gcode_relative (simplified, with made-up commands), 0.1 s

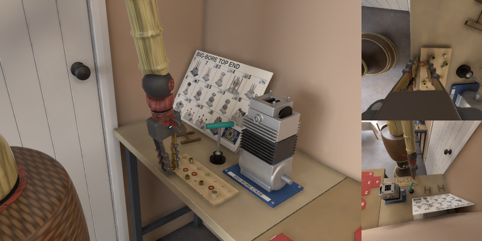R 546 -7 28, 14 -3 -99, 97 -21 14, 22. Base. Camera -58 -507 562, 71 54 -44, 61 -79 0

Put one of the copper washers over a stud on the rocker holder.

G91 G1 X0.1 Y-0.4 Z0.2 A-0.1 B-0.2 C0.0 S14.3
